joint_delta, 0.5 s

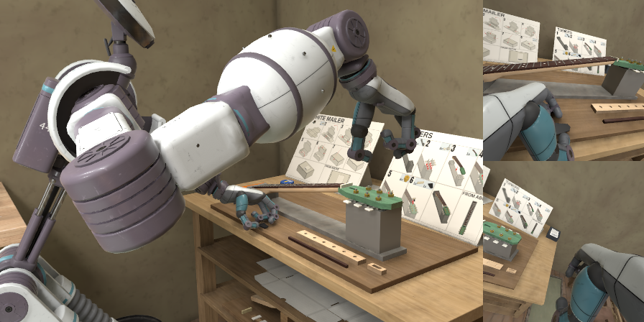R joints 148 99 -97 124 82 -78 28, 540 -514 345, 0 1 -100, 100 -3 -1, 29, tips 24 24 134, 24 92 135, 9 54 93. L joints 51 59 -61 137 3 -53 112, 535 65 19, 18 -66 -73, -97 -23 -3, 21, tips 24 -30 133, 25 -87 135, 8 -55 93. Torso joints 426. Base. Camera -19 -1274 566, 33 92 -23, 94 -35 -4

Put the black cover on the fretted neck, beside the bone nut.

R500500500500500500500499t500501500i500500500m500500500 L493499500495492506501497t501497500i501504500m500500500 B500500500
